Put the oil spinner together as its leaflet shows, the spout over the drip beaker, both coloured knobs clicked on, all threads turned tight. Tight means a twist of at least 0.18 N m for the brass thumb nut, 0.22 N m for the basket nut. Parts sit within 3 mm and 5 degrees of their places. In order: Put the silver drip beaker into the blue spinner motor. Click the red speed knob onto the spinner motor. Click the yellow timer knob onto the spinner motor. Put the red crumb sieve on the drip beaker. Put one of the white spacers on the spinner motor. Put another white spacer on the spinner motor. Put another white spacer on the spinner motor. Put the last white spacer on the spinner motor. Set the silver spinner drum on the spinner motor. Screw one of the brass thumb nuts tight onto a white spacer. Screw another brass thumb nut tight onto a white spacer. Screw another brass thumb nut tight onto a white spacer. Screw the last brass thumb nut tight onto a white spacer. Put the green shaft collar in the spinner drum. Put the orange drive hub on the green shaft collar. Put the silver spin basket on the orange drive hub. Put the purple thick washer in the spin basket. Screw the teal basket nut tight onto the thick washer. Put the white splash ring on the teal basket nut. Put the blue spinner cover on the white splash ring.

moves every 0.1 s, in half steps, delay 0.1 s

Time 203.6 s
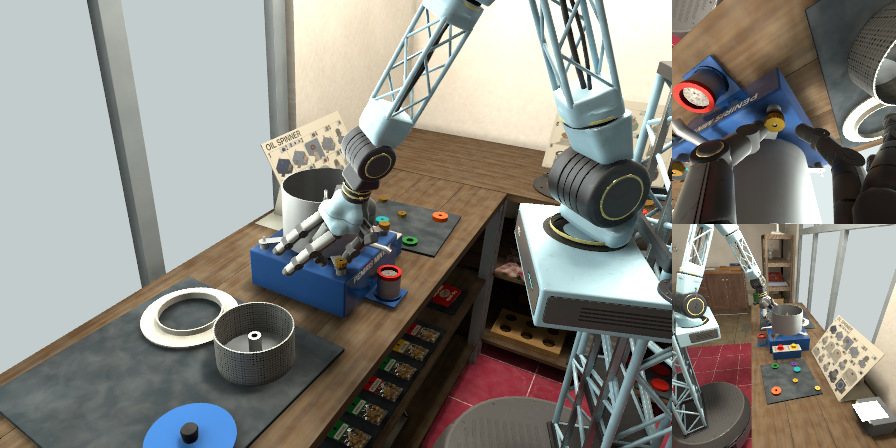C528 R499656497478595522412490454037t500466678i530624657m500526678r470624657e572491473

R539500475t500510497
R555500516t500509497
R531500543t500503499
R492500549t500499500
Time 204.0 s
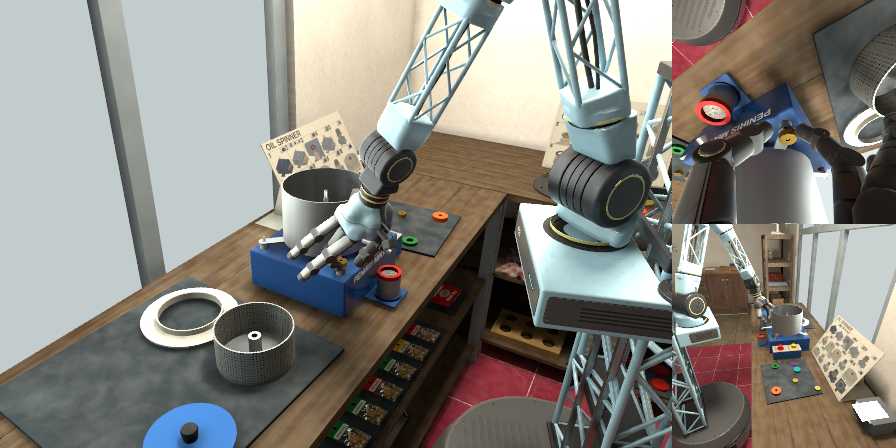C528 R508656495478595521412490453029t500474675i530624657m500526678r470624657e577489469

R474500552t500498501
R478502555m500494499
R462504523m500492499
R443502483
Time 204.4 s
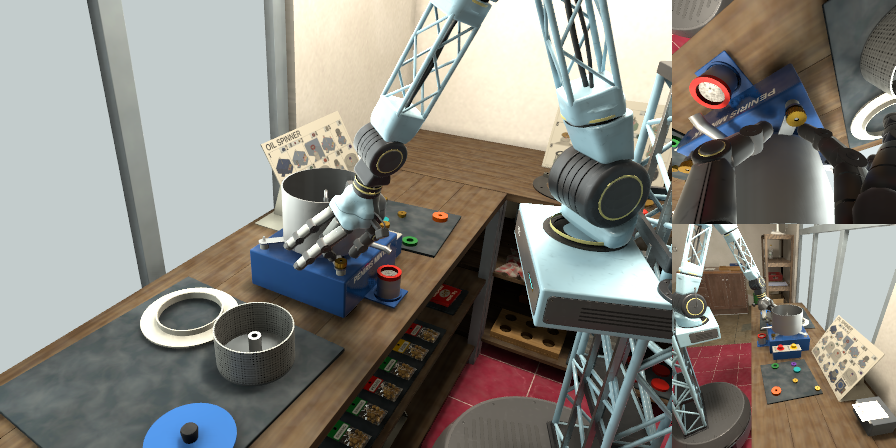C528 R501656504478595521412490454031t500472676i530624657m500526678r470624657e573490477

R469500459m500499500
R508498453
R524500449
R522500445t500506498
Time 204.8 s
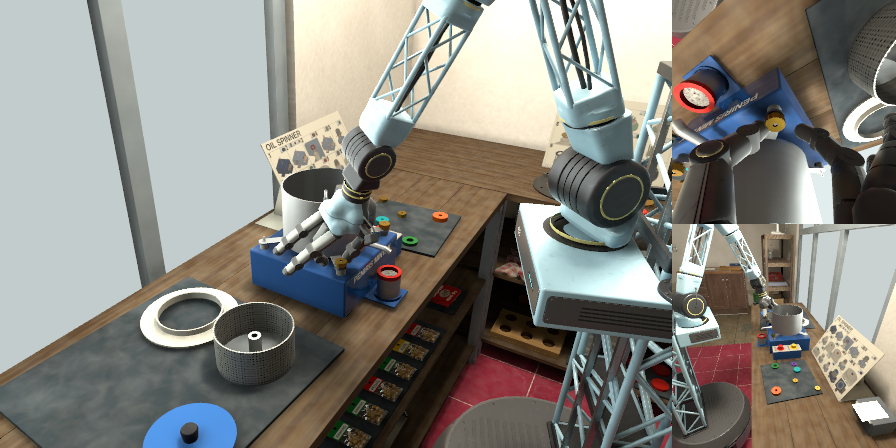C528 R499656497478595522412490454036t500466677i530624657m500525678r470624657e572491473

R539500475t500509498m500501500
R555500518t500509498
R533500542t500503500
R493500546t500500501
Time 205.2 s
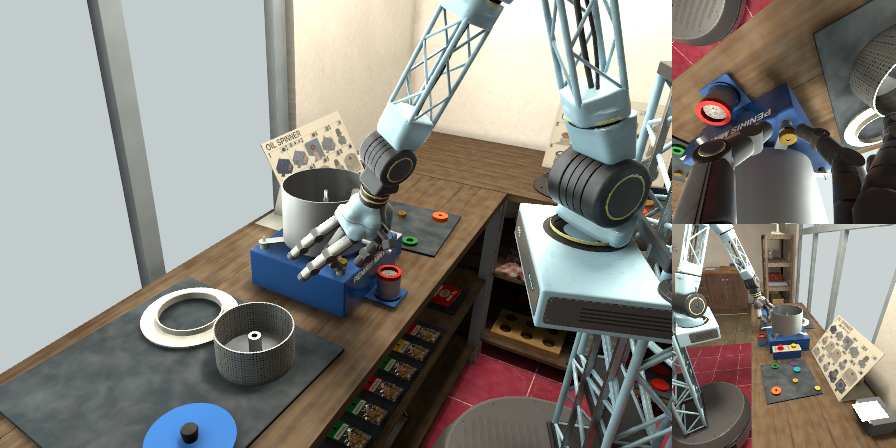C528 R508656496477595521412489453030t500474675i530624657m500527678r470624657e578489471

R474500552
R476502556t500499500m500494499
R460504523m500491499
R443502483
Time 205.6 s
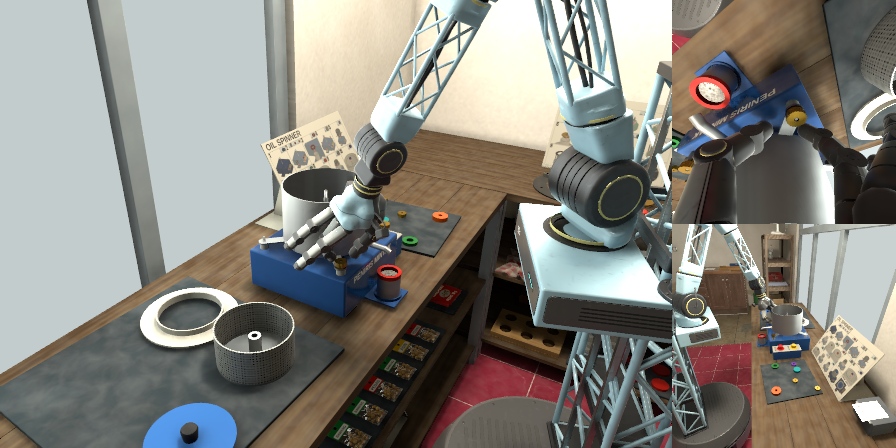C528 R501656504478595521412490454030t500473676i530624657m500526678r470624657e573490477

R469500459m500499500
R508498453
R524500449
R524500444t500506499
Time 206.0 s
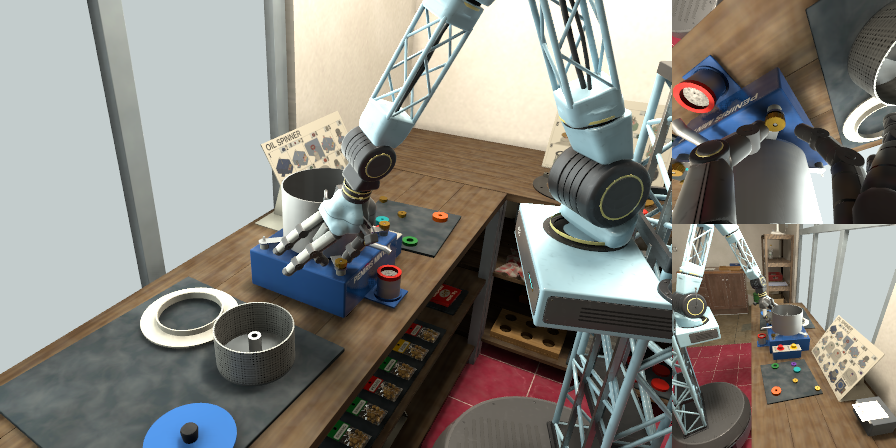C528 R499656497478595522412490454035t500466677i530624657m500525678r470624657e572491474

R538500473t500509498
R555500516t500509498
R531500543t500503499
R493500546t500499500
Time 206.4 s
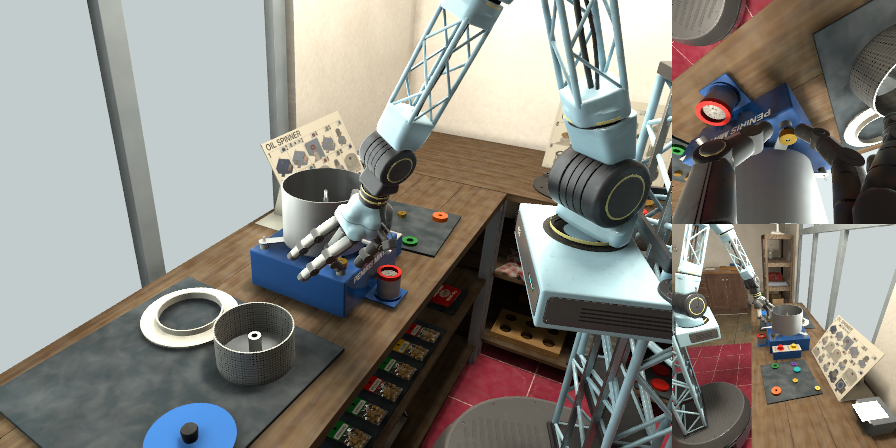C528 R508656495478595521412490453028t500474675i530624657m500525678r470624657e577489470

R474500552
R473504559
R461506525m500493499
R445502482m500494499
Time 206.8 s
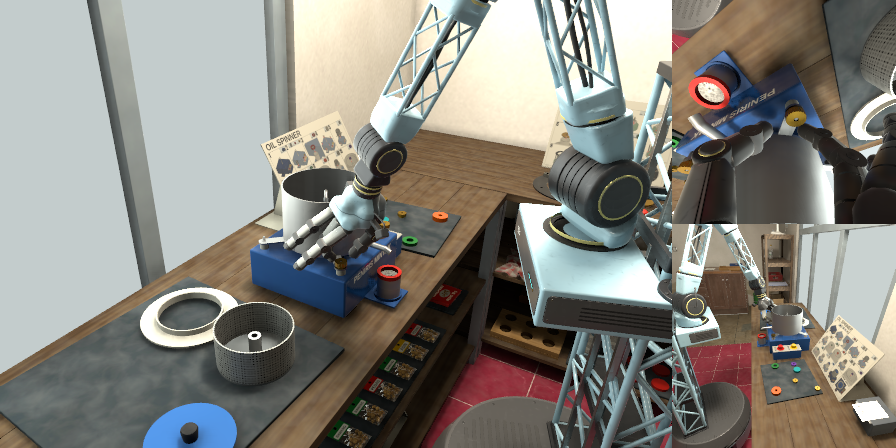C528 R501656504478595521412490454031t500472676i530624657m500526678r470624657e573490477

R469500459m500499500
R508498453
R524498449t500502500
R521500443499498503500t500506499
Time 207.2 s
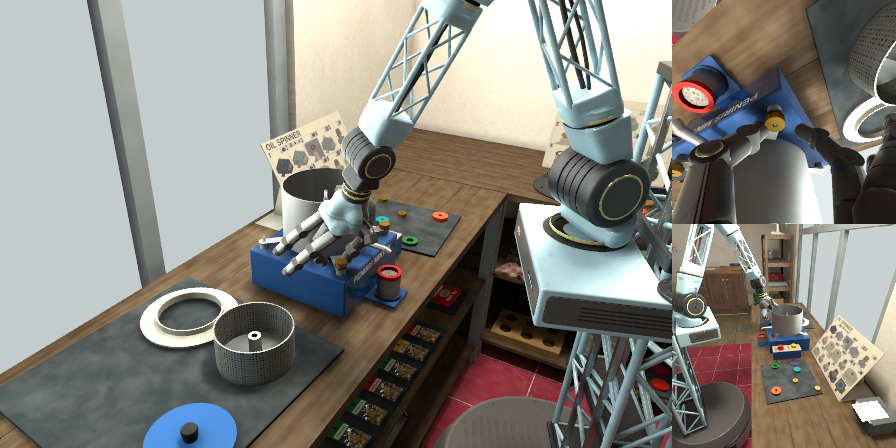C528 R499656497478595521412490454036t500466677i530624657m500525678r470624657e572491474

R520502476498488501500t500509498
R525502518497478499500t500509498
R517502534495474498500t500505499
R500504526497474497500t500501500
